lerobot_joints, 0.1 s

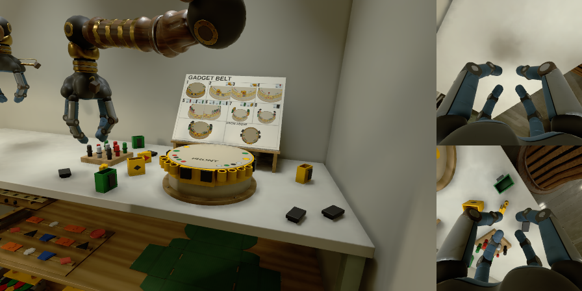R joints 49 48 -114 120 43 -94 -17, 435 -61 146, 0 0 -100, -10 100 0, 46, tips 0 -33 179, 33 0 179, 0 33 179, -33 0 179. L joints 12 27 20 90 -10 -116 56, 641 519 216, 0 0 -100, 0 -100 0, 50, tips 0 35 179, 34 0 178, 0 -35 179, -35 0 179. Torso joints 612. Base. Camera -138 -578 303, 95 21 -25, 23 -97 4
{"right_j1.pos": 49.5, "right_j2.pos": 48.2, "right_j3.pos": -114.0, "right_j4.pos": 120.3, "right_j5.pos": 43.0, "right_j6.pos": -94.2, "right_j7.pos": -17.3, "right_grip.pos": 24, "right_thumb_x.pos": 0.0, "right_thumb_y.pos": -33.1, "right_thumb_z.pos": 179.0, "right_index_x.pos": 32.6, "right_index_y.pos": 0.0, "right_index_z.pos": 178.9, "right_middle_x.pos": 0.0, "right_middle_y.pos": 32.7, "right_middle_z.pos": 178.9, "right_ring_x.pos": -32.7, "right_ring_y.pos": 0.0, "right_ring_z.pos": 178.9, "left_j1.pos": 12.2, "left_j2.pos": 27.1, "left_j3.pos": 19.9, "left_j4.pos": 90.3, "left_j5.pos": -9.7, "left_j6.pos": -115.6, "left_j7.pos": 55.8, "left_grip.pos": 25, "left_thumb_x.pos": 0.0, "left_thumb_y.pos": 34.6, "left_thumb_z.pos": 178.9, "left_index_x.pos": 34.4, "left_index_y.pos": 0.0, "left_index_z.pos": 178.3, "left_middle_x.pos": 0.0, "left_middle_y.pos": -34.6, "left_middle_z.pos": 178.7, "left_ring_x.pos": -34.8, "left_ring_y.pos": 0.0, "left_ring_z.pos": 178.7, "t1.pos": 612.5, "forward.pos": 0.0, "left.pos": 0.0, "turn_left.pos": 0.0}

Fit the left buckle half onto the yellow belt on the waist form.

{"right_j1.pos": 50.4, "right_j2.pos": 47.0, "right_j3.pos": -111.8, "right_j4.pos": 119.6, "right_j5.pos": 43.0, "right_j6.pos": -95.7, "right_j7.pos": -13.1, "right_grip.pos": 23, "right_thumb_x.pos": 0.0, "right_thumb_y.pos": -33.1, "right_thumb_z.pos": 179.0, "right_index_x.pos": 32.8, "right_index_y.pos": 0.0, "right_index_z.pos": 179.0, "right_middle_x.pos": 0.0, "right_middle_y.pos": 32.8, "right_middle_z.pos": 179.0, "right_ring_x.pos": -32.9, "right_ring_y.pos": 0.0, "right_ring_z.pos": 179.0, "left_j1.pos": 12.2, "left_j2.pos": 27.1, "left_j3.pos": 19.9, "left_j4.pos": 90.3, "left_j5.pos": -9.7, "left_j6.pos": -115.6, "left_j7.pos": 55.8, "left_grip.pos": 26, "left_thumb_x.pos": 0.0, "left_thumb_y.pos": 34.6, "left_thumb_z.pos": 178.9, "left_index_x.pos": 34.7, "left_index_y.pos": 0.0, "left_index_z.pos": 178.5, "left_middle_x.pos": 0.0, "left_middle_y.pos": -34.9, "left_middle_z.pos": 178.4, "left_ring_x.pos": -35.1, "left_ring_y.pos": 0.0, "left_ring_z.pos": 178.5, "t1.pos": 612.3, "forward.pos": 0.1, "left.pos": 0.1, "turn_left.pos": 0.0}
